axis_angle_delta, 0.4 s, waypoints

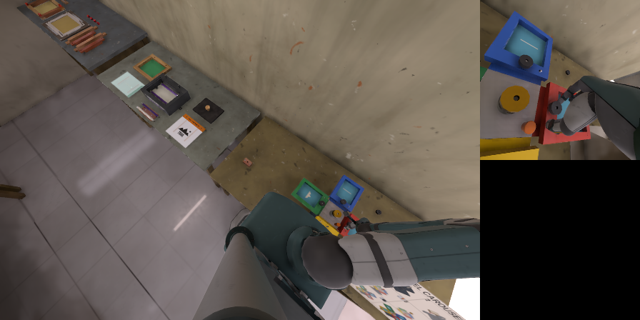R 352 -234 951, -19 -1 -98, 86 -49 -16, 25, tips 15 20 124, 15 77 126, 7 44 67. Base. Camera -18 210 1854, 27 24 -93, 66 -75 0

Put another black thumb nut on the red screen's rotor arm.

position: -0.3 0.1 0.1; rotation: 0.59 0.81 -0.02 2.7; gripper: 2.9; thumb: 0.0 -0.4 0.0; index: 0.0 0.2 0.0; middle: -0.1 0.0 0.7
base: 0.0 0.0 0.0
